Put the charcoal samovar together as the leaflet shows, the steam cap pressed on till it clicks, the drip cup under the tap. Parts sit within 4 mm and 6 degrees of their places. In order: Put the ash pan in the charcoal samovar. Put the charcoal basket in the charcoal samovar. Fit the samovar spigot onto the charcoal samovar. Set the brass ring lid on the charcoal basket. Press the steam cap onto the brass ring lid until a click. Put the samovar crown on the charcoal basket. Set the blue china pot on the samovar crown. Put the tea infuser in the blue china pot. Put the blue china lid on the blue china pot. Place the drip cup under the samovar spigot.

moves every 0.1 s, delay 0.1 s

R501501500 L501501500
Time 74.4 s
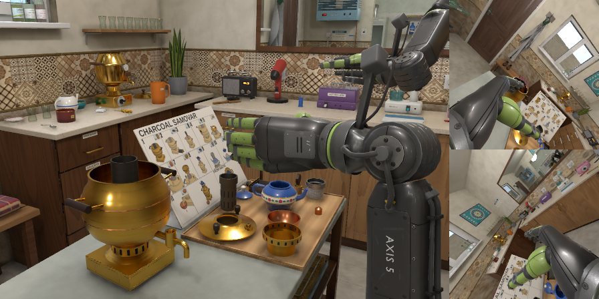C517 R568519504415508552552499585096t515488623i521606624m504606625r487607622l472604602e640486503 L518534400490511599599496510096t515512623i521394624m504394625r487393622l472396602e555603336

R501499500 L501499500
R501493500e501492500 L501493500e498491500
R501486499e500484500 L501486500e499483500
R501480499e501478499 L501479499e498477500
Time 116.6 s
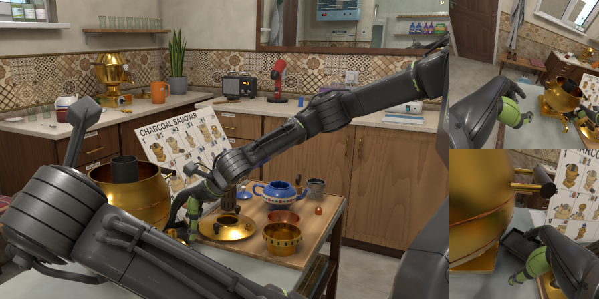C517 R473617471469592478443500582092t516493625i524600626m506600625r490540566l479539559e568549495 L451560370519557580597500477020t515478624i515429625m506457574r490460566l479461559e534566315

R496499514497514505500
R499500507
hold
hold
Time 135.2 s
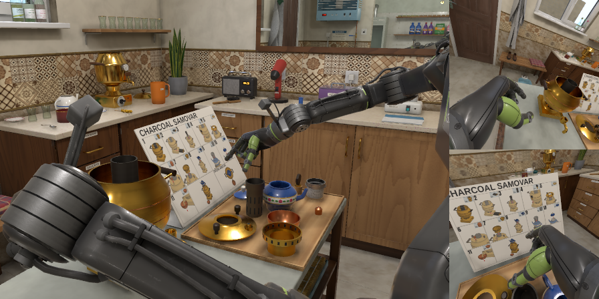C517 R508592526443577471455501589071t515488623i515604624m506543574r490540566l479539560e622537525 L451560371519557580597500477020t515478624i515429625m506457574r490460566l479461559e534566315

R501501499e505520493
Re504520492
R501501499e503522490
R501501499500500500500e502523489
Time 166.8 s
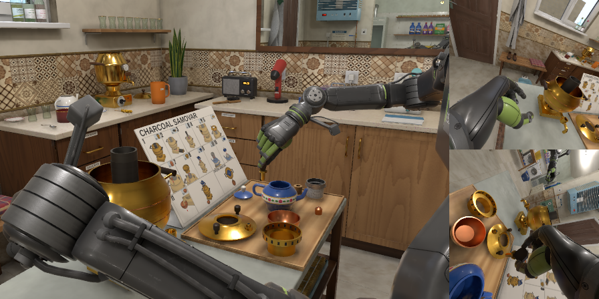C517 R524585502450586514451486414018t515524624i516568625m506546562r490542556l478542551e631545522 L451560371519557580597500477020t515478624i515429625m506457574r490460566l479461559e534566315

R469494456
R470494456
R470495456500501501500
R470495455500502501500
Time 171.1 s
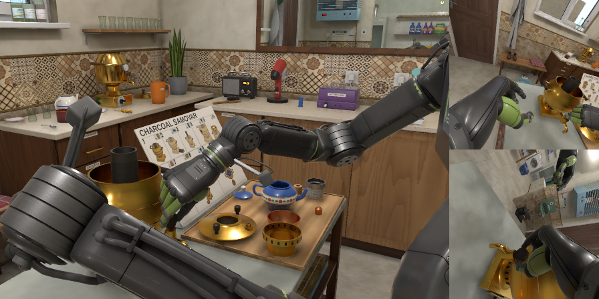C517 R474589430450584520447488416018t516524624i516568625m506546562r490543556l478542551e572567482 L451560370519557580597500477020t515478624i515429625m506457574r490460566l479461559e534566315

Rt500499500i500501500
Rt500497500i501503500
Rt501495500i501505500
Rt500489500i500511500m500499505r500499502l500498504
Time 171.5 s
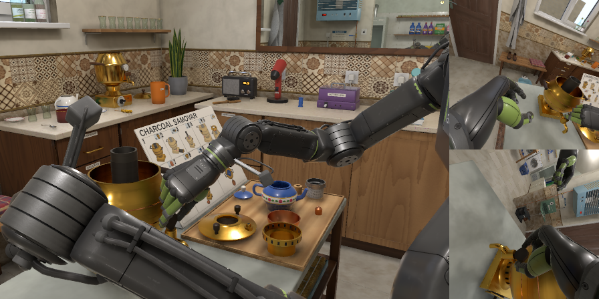C517 R474589430450584520447488416021t516522624i515570625m506546562r490543556l478542551e572567482 L451560370519557580597500477020t515478624i515429625m506457574r490460566l479461559e534566315

Rt500491500m500499506r500498506l500499503
Rm500500506r500499504l501498506
Rm500500506
Rm500499505r500500502l500500503
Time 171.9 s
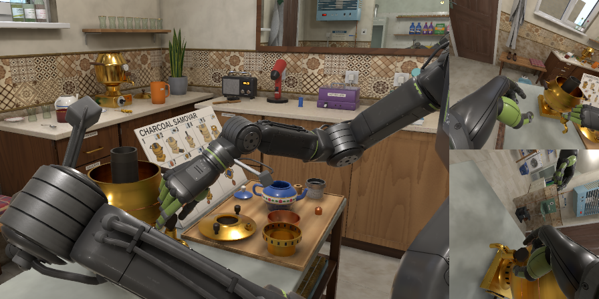C517 R474589430450584520447488416036t516512624i515581625m506545569r490541561l479540556e572567482 L451560370519557580597500477020t515478624i515429625m506457574r490460566l479461559e534566315

Rm500499504l500500502
Rr500500502l500500502
Rr500500502
Rr500500502
hold
R504495499r500499501
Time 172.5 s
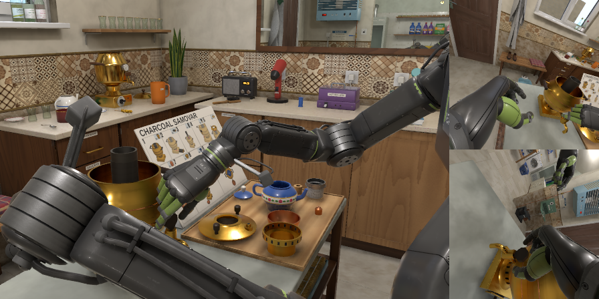C517 R474589430450584520447488416036t516512624i515581625m506544574r490541564l478539559e572567482 L451560370519557580597500477020t515478624i515429625m506457574r490460566l479461559e534566315

R508490497r500499501
R509487497r500499501
R509485498499501500500
R508474498496505499500
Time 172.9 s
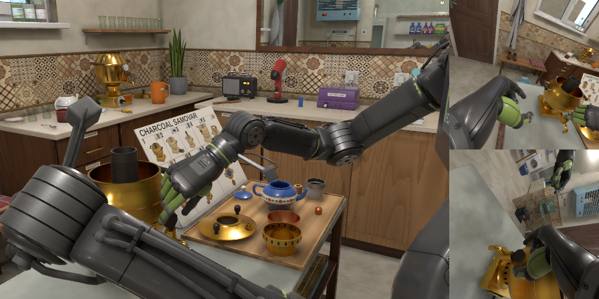C517 R476586429450584520447488416036t516512624i515581625m506544574r490540565l478539559e572566483 L451560370519557580597500477020t515478624i515429625m506457574r490460566l479461559e534566315

R507463498492510498500
R505455498490513497500t499501500
R505454499489514497500
R508460499488514497500e488485500
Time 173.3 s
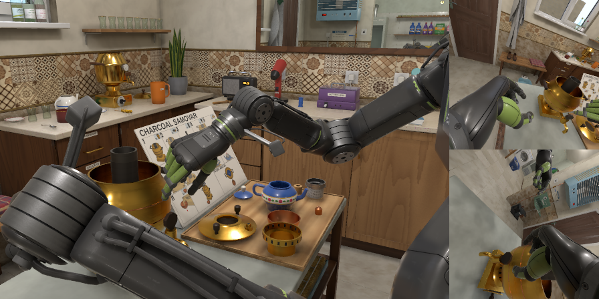C517 R479571428455588517436482425036t515512624i515581625m506544574r490540566l478539559e569564482 L451560370519557580597500477020t515478624i515429625m506457574r490460566l479461559e534566315

R511469500488514497500e492487504
R515481501488514497500
R519493501488514497500
R524508501489514497500
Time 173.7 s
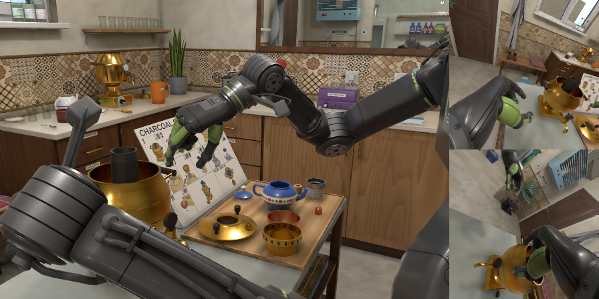C517 R485557428463592508420472447035t515513624i515581625m506544574r490540566l478539559e567562482 L451560370519557580597500477020t515478624i515429625m506457574r490460566l479461559e534566315

R527519502489514497500
R529528503489514497500
R528534505489514497500
R522536508489514497500
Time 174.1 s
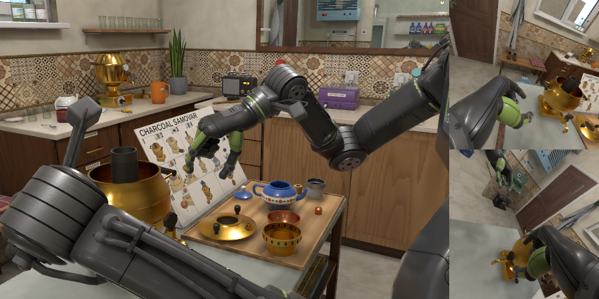C517 R496566428468595499410469470035t515513624i515581625m506544574r490540566l478539559e579574481 L451560370519557580597500477020t515478624i515429625m506457574r490460566l479461559e534566315

R514535512489514497500
R506534517488514497500
R498534521488514497500
R489533526489514497500
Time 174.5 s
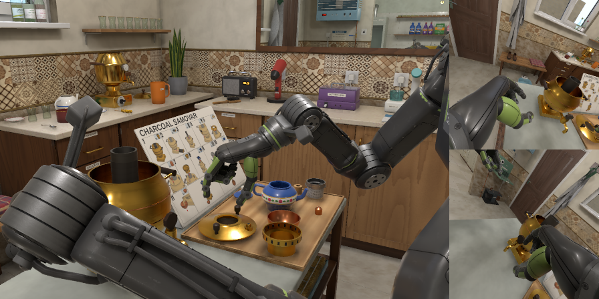C517 R501578432471595490405470491035t515513624i515581625m506544574r490540566l478539559e590581480 L451560370519557580597500477020t515478624i515429625m506457574r490460566l479461559e534566315

R483532529489514498500
R480532530488514498500
R479532530488514497500
R478531530489514497500
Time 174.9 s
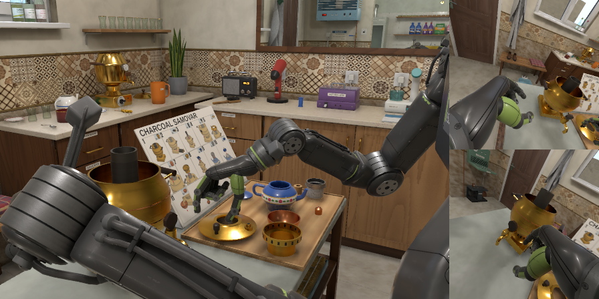C517 R492594445472593477405476519035t515513624i515581625m506544574r490540566l478539559e596584478 L451560370519557580597500477020t515478624i515429625m506457574r490460566l479461559e534566315

R478531530489514498500
R479531530489514498500
R480530529488514498500e488496495
R481528527488515498500e486492502
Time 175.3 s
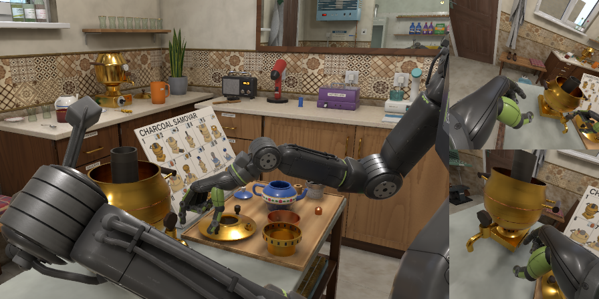C517 R482607457471590467410486541035t515513624i515581625m506544574r490540566l478539559e592584475 L451560370519557580597500477020t515478624i515429625m506457574r490460566l479461559e534566315

R483526524489514498500e485492503
R486525520491511498500e485493502
R488523517494508499500e486491505
R494519511496506499500e491493503
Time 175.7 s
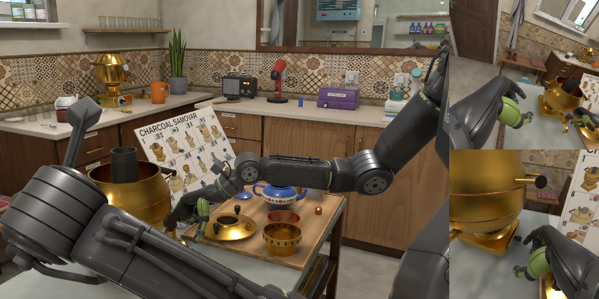C517 R474618466468585459419497558035t515513624i515581625m506544574r490540566l478539559e587581477 L451560370519557580597500477020t515478624i515429625m506457574r490460566l479461559e534566315

R499515505497505499500e496498498
R501509500
hold
hold
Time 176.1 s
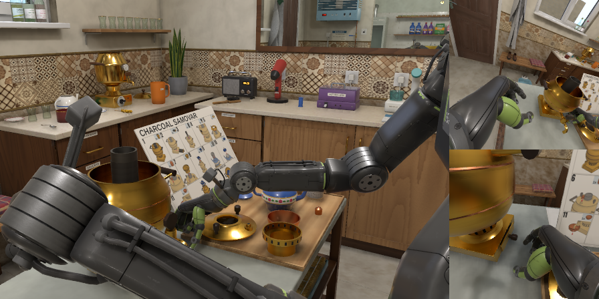C517 R473623468467584458422500562035t515513624i515581625m506544574r490540566l478539559e586580476 L451560370519557580597500477020t515478624i515429625m506457574r490460566l479461559e534566315

hold
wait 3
R501500502
R501500503
hold
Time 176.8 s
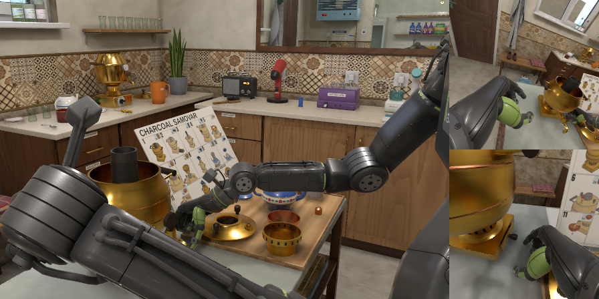C517 R473623469467584458422500562035t515513624i515581625m506544574r490540566l478539559e586580476 L451560370519557580597500477020t515478624i515429625m506457574r490460566l479461559e534566315

hold
hold
R500499499505497497500
R498497498511494493500
R496495497514492492500
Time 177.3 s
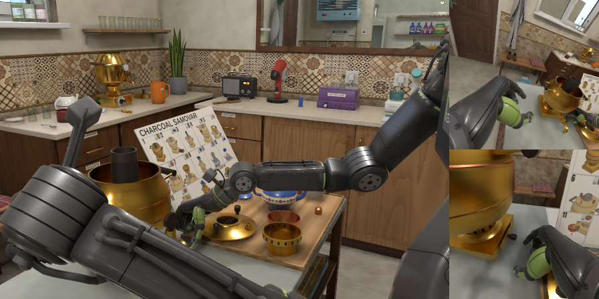C517 R473623469470587461420500560035t515513624i515581625m506544574r490540566l478539559e583579476 L451560370519557580597500477020t515478624i515429625m506457574r490460566l479461559e534566315

R497496498514492492500
R497496498513493492500
R497496498513493491500
R497496497514492491500
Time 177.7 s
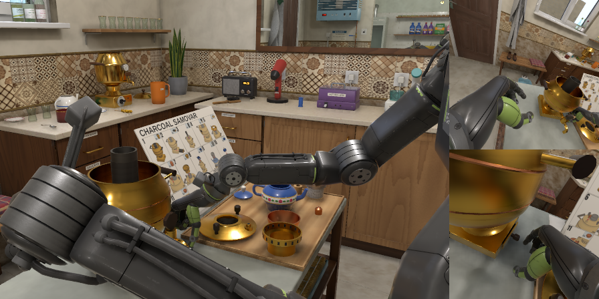C517 R471622468483596476415498552035t515513624i515581625m506544574r490540566l478539559e578575476 L451560370519557580597500477020t515478624i515429625m506457574r490460566l479461559e534566315

R497497497514492492500
R497497497512493493500
R497497496510495494500
R497499496506497496500
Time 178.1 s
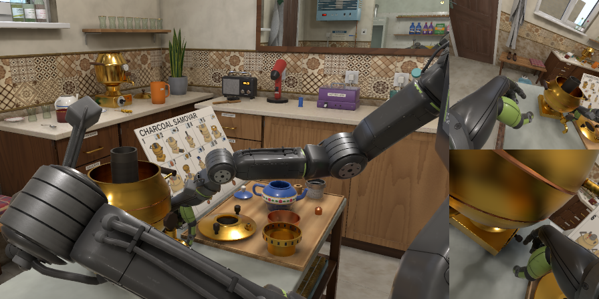C517 R470620467496600494409499542035t515513624i515581625m506544574r490540566l478539559e571570474 L451560370519557580597500477020t515478624i515429625m506457574r490460566l479461559e534566315

R497500494
R498500494
R498501494
hold
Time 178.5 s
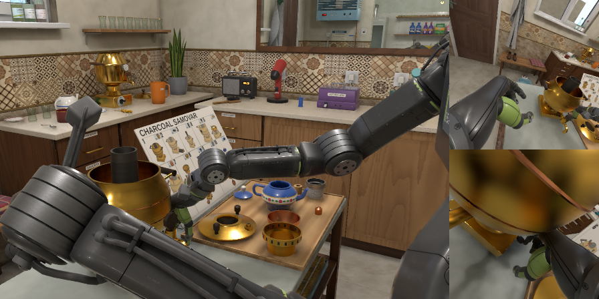C517 R469620466500600500408500540035t515513624i515582625m506544574r490540566l478539559e567568471 L451560370519557580597500477020t515478624i515429625m506457574r490460566l479461559e534566315

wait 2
Ri501500501
hold
Ri502500501
Ri502500500
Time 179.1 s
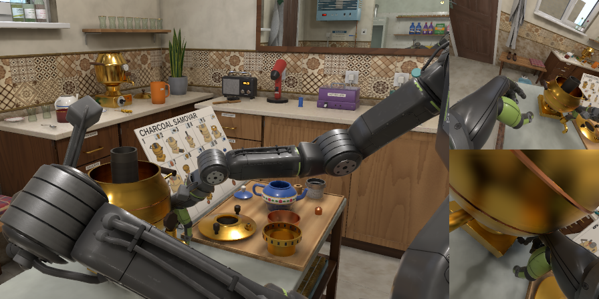C517 R468620465500600500409500540035t515513624i514581626m506544574r490540566l478539559e567568471 L451560370519557580597500477020t515478624i515429625m506457574r490460566l479461559e534566315

hold
R500500498t500505500i501495500 L503501503
R503497503 L515504514499498500500
R507493508t500505500i501494500 L529508528497497500500e517518504
R510491512t500504500i500494500 L537509537497497500500e520521507
R512489516499500501500t500504500i500495500 L538508540497497500500e518519509
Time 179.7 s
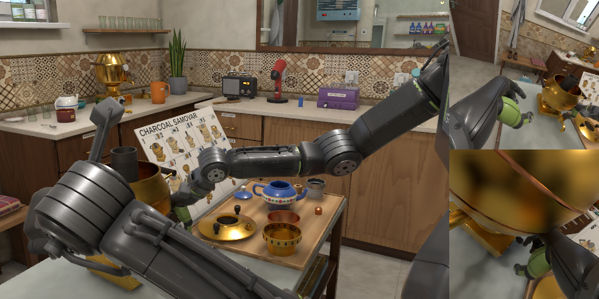C517 R470618467500600500408500539027t515518624i515576626m506544574r490540566l478539559e569569474 L458562378516559579598499480020t515478624i515429625m506457574r490460566l479461559e541573316

R517480522495504504500 L538509542497496500500
R522473527492509506500i500496500 L538509542497496501500
R528479529490511508500t501506499i501492498m500500499r500500499l500500499e532510528 L538510542497497501500
R531490528489511509500t500502500i500498500m500500501r499500500l501500500 L536511541497497500500
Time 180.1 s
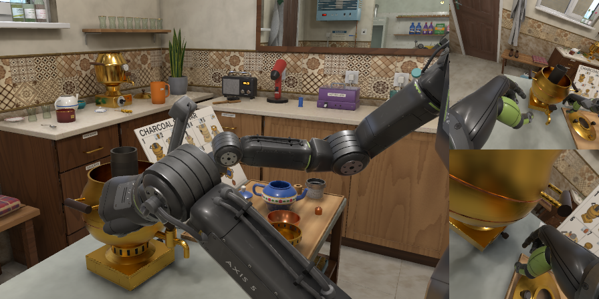C517 R476610475495600494411498545022t515521624i515572626m506544574r490540566l478539559e577571481 L472565394512562577599499485020t515478624i515429625m506457574r490460566l479461559e547579320

R536498530489511509500i500502500m500500501r500500501 L532513543496496500500
R539501533488512509500l500500501 L528516545496496500500
R541503535488512509500t500499500 L522520547496496500500
R542504534488512509500 L517522547495495501500
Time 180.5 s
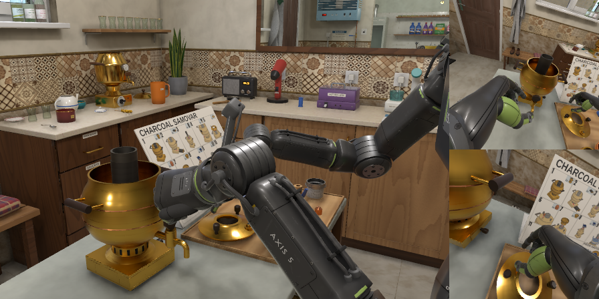C517 R490607488479596479420496560019t515523624i515570625m506544574r490540566l479539559e596577491 L486571412508566574600499491020t515478624i515429625m506457574r490460566l479461559e552585330

R543504534489512509500 L513524547495494501500e500502530
R541503532489512509500 L510526547495494500500e489495520
R532502525491509507500 L507528546496495500500e482491518
R521502516494506504500 L506528546496496501500e480489520
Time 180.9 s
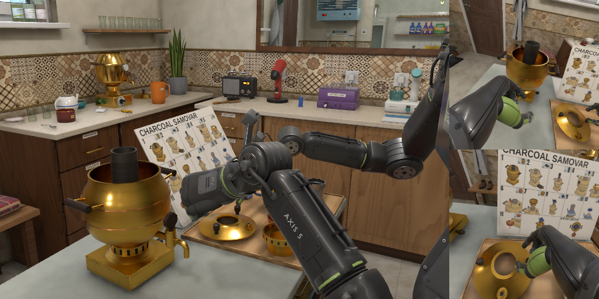C517 R509608504460586467434498575020t515522624i515571625m506544574r490540566l478539560e622579496 L491583436501572569600499500020t515478624i515429625m506457574r490460566l479461559e551585345

R510502507498503502500 L506528545497497501500e481488524
L506527545498497500500e491492531
R501501499500500500500 L507527545499497500500e502496539
R501500499 L508527545499498500500e507495542
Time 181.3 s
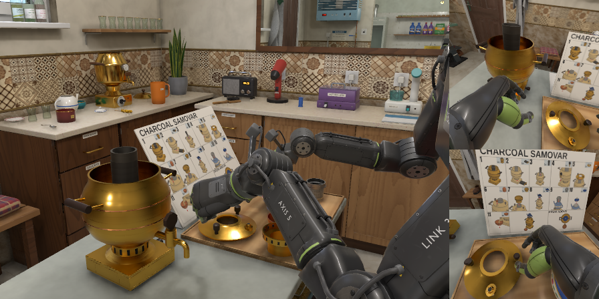C517 R512609507457584466437499578020t515522624i515571625m506544574r490540566l478539560e625579496 L493593453497575566600499504020t515478624i515429625m506457574r490460566l479461559e546582353

L507527540498498500500e501491535
L506526531e493487527
L502522516499499500500e490489513
L500516504500499500500e491492505
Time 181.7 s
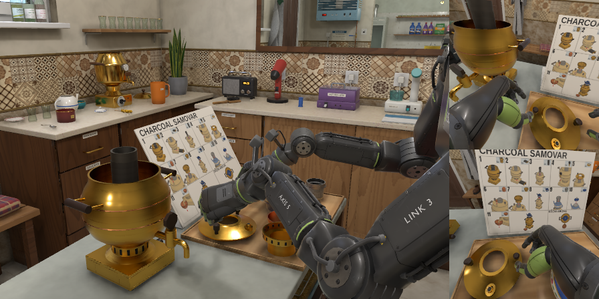C517 R513609507457584466437499578020t515522624i515571625m506544574r490540566l478539560e625579496 L496606472496576564600500507020t515478624i515429625m506457574r490460566l479461559e545578369

L500509499500499500500e494496501
L501503499
hold
hold
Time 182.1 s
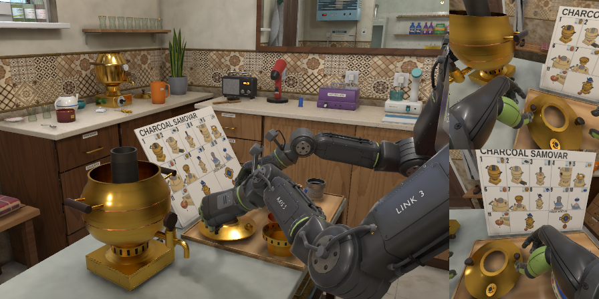C517 R512609507457584466437499578020t515522624i515571625m506544574r490540566l478539560e625579496 L496609472495577564600500508020t515478624i515429625m506457574r490460566l479461559e544577369

hold
hold
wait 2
R500500498 L500500498
R500500497
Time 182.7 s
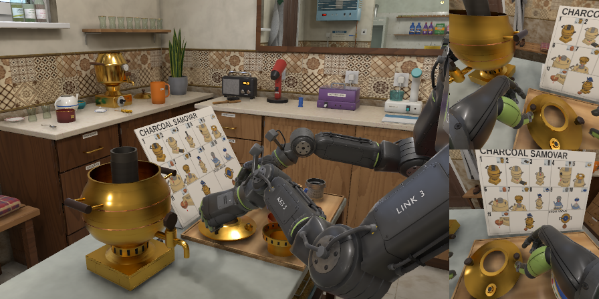C517 R513609507457584466437499578020t515522624i515571625m506544574r490540566l478539560e625579496 L496609472495577564600500508020t515478624i515429625m506457574r490460566l479461559e544577369

hold
hold
hold
R498506498 L500504502
R496512497500500499500 L500507505e496494506
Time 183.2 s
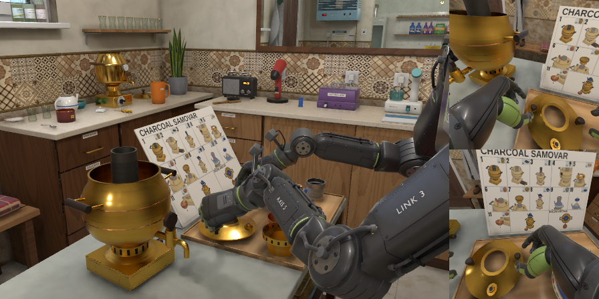C517 R512609506457584466437499578020t515522624i515571625m506544574r490540566l478539560e625579496 L496609472495577564600500508020t515478624i515429625m506457574r490460566l479461559e544577369

R496514497 L500508506e494492507
R497513497 L499508506e495493508
R497513496 L500511506e495493508
R498512496 L500512505e493492508
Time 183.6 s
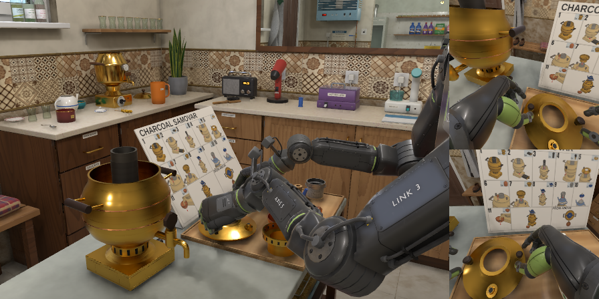C517 R510615505458584466437500578020t515522624i515571625m506544574r490540566l478539560e623581494 L495613475495577564600500508020t515478624i515429625m506457574r490460566l479461559e542574372

R499508497 L500513504e495492508
L500513503e498494507
L501508502e499497505
hold
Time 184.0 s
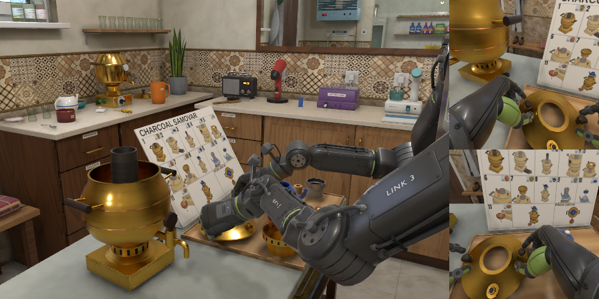C517 R510617505458584466437500578020t515522624i515571625m506544574r490540566l478539560e622581493 L495618478495577564600500508020t515478624i515429625m506457574r490460566l479461559e541572375

hold
L500500498
hold
hold
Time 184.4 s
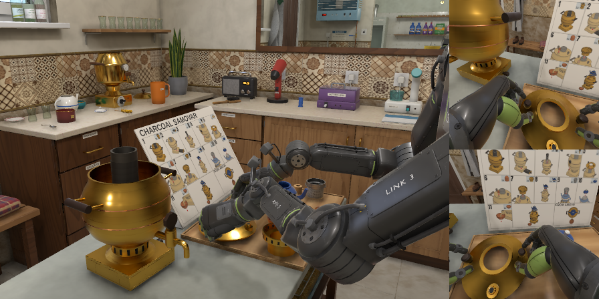C517 R510617505458584466437500578020t515522624i515571625m506544574r490540566l478539560e622582493 L495618478495577564600500508020t515478624i515429625m506457574r490460566l479461559e541572374

Rt500512500i500489500 Lt500487500i500511500
hold
Rt500512500i501488500 Lt500488500i501512500
Rt500500499i500498499r500500499 Lt501496499i501504499
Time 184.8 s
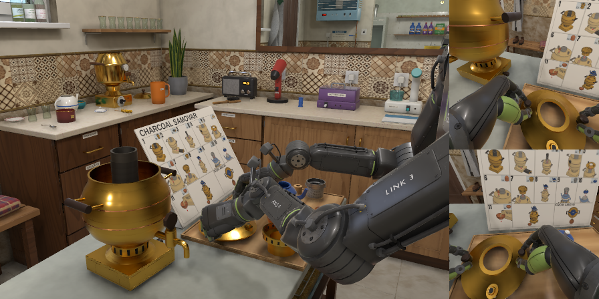C517 R510617505458584466437500578005t515533624i515562626m506544574r490540566l478539560e622582493 L495618478495577564600500508005t514467625i515438626m506457574r490460566l479461559e541572374

Rt501502498i501495497m500500498r500500498l501500498 Lt501493497i501508497m500500498r500499498l500500498
Rt501508496i502490495m500500497r500500497 Lt502487495i502513495m500500497r500500497
Rt501511496i501490496m500500497r500500497l501500497 Lm500500497l501500497
Rt501512497m500500497r500500497 Lt502486496i502513496m500500497r500500497
Rt501511497m500500497r500500497l500500498 Lm500500497r500500497l501499498
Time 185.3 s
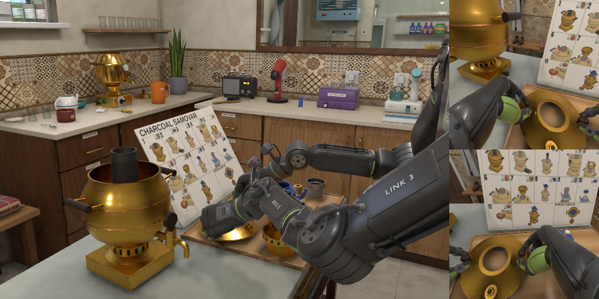C517 R510617505458584466437500578004t515533623i516560624m506544572r490540563l479539557e622582493 L495618478495577564600500508004t515466624i516440625m506456571r490460563l479461557e541572374

Ri501491497m500500497r500500497l500500498 Lm500500497r500500497l500500498
Ri501490497m500500497r500500497l500500498 Lm500500497r500500497l500500498
Rm500500497r500500497l500501498
Lm500500497r500499497l500499498
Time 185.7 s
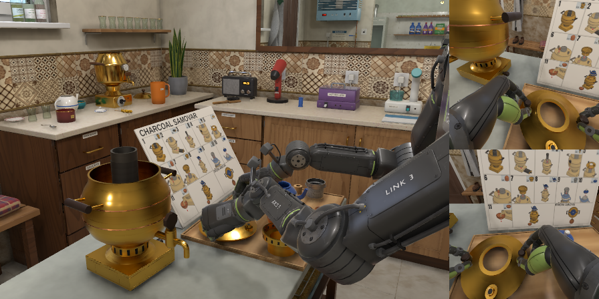C517 R510617505458584466437500578004t515533623i516560624m507544567r491540559l479540554e622582493 L495618478495577564600500508004t515466624i516440625m506456567r491460559l479460554e541572374

R500499500i502489497m500500497r499501498l500501498
Lm500500497r499499498l500499498
Rt502511497m500500497l500501498
Rt502512497m500501498r500501499
Lm500499499r500498499l500499499
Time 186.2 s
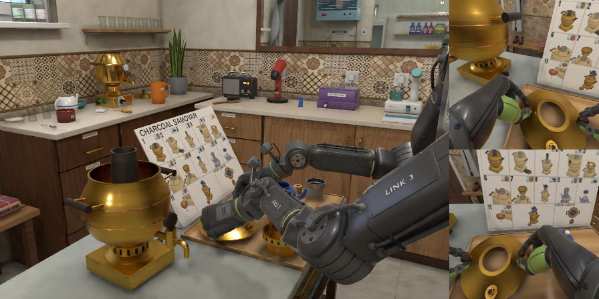C517 R510617505458584466437500578004t515533624i516560625m507544563r490541557l478541551e622582493 L495618478495577564600500508004t515466624i516440625m507456564r490459557l478459551e541572374

R501497499 L501498499
R501486499i501488496r500502499 L500486499e489491499
R501473499500501500500 L499473499e478482496
R500461499 L499461500e470472496
R500454499500501500500 L499455499500501500500e471470496
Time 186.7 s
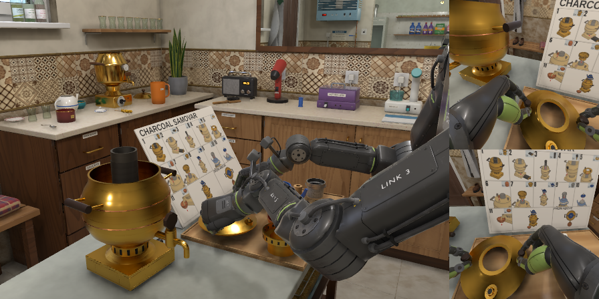C517 R510611505458584466438500578004t515533624i516560625m507545563r490543556l478542551e622581494 L495612478495576564600500508004t515466624i515440625m507455563r490457556l478458551e536569373

R499449498500501500500 L499450499e476473497
R498450497500501500500 L498451498500502500500e482478498
R495452495500501500500 L494452496e484479497
R491452492500501500500 L490451493500502500500e484478495
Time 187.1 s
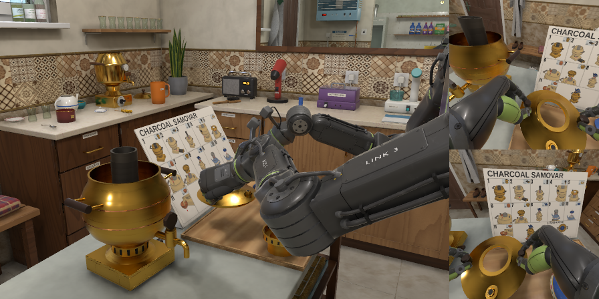C517 R509591505457584467439500579004t515533624i516560625m507545563r490543556l478542551e619577499 L494592478496577564600500507004t515466624i515439625m507455563r490457556l478458551e526558371

R487455487500501500500 L485455488e484478492
R483457483500501500500 L481457485500501500500e484477489
R478460480500501500500 L477460482500501500500
R475463478499501500500 L475463479500502500500
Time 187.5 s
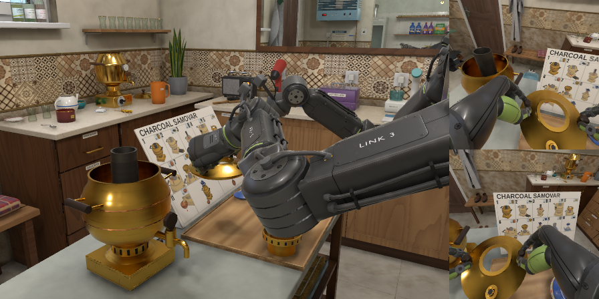C517 R504571500456584468440500580004t515533624i516560625m507545563r490543556l478542551e606572502 L488573473497577564600500505004t515466624i515439625m507455563r490457556l478458551e520549367

R474465477499501500500 L473465478
R474465476500501500500 L473465478
R473466475500501500500 L472467477500501500500e489477484
R471469474500502501500 L470469476500502500500e490478485
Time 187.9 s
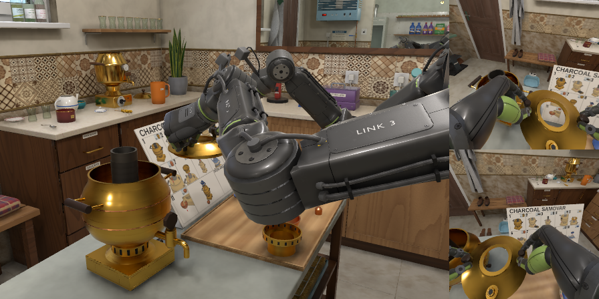C517 R491554490456584468442500581004t515533624i516560625m507545563r490543556l478542551e582564497 L475555463498577564600500503004t514466624i515439625m507455563r490457556l478458551e513539358

R469472473 L468471474e494486485
R468475471500501500500 L467475472501501500500
R467479471500501500500 L466479472500501500500
R466483469e467474479 L465482471500501501500
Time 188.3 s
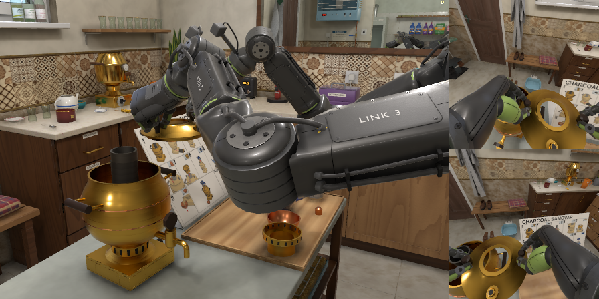C517 R480543480455584469443500582004t515533624i516560625m507545563r490543556l478542551e570557492 L463545454500577564600500501004t515466624i515439625m507455563r490457556l478458551e511535353

R465487469500502500500e472468485 L464487470500501501500
R465491469e476465489 L464492471500502500500
R469501473500502501500e481475486 L468502474
R476513479 L475513479
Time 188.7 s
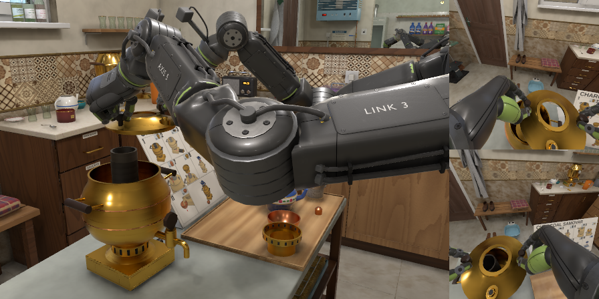C517 R462537466455584470445500584004t515533624i516560625m507545563r490543556l478542551e556542483 L444539440501577564600500498004t514466624i515439625m507455563r490457556l478458551e510530347

R487523488500501501500 L486523488
R497528496 L496529496500501500500
R502525500 L502526500
R502516501 L503516501
